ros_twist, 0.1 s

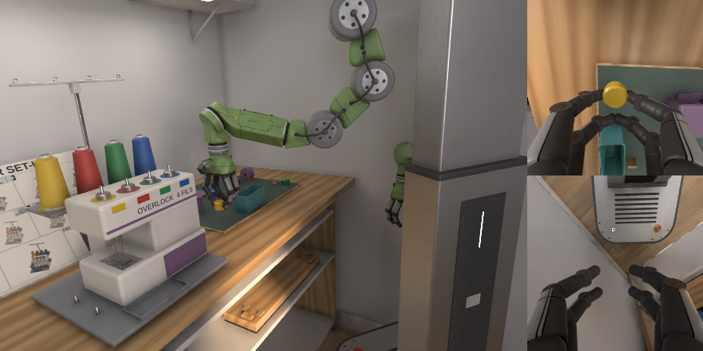R 230 -118 687, 0 0 -100, 0 100 0, 40, tips 18 -28 146, 18 28 147, -18 28 147, -18 -28 147. L 247 539 878, 1 1 -100, 78 63 1, 25, tips 18 20 145, 18 -21 146, -18 -4 141, -18 6 141. Base. Camera -742 719 1236, 92 -29 -27, -32 -94 -7

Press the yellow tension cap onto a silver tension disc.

right_twist: {linear: {x: 0.000, y: 0.000, z: 0.000}, angular: {x: 0.00, y: 0.00, z: 0.00}}
right_gripper: {position: 0.040}
right_thumb: {thumb_x: 0.000, thumb_y: 0.000, thumb_z: 0.000}
right_index: {index_x: 0.000, index_y: 0.000, index_z: 0.000}
right_middle: {middle_x: 0.000, middle_y: 0.000, middle_z: 0.000}
right_ring: {ring_x: 0.000, ring_y: 0.000, ring_z: 0.000}
left_twist: {linear: {x: -0.072, y: 0.086, z: 0.202}, angular: {x: 0.14, y: -0.09, z: 0.26}}
left_gripper: {position: 0.010}
left_thumb: {thumb_x: 0.000, thumb_y: 0.020, thumb_z: 0.010}
left_index: {index_x: 0.000, index_y: -0.020, index_z: 0.020}
left_middle: {middle_x: 0.000, middle_y: -0.018, middle_z: 0.013}
left_ring: {ring_x: 0.000, ring_y: 0.020, ring_z: 0.010}
cmd_vel: {linear: {x: 0.000, y: 0.000}, angular: {z: 0.00}}
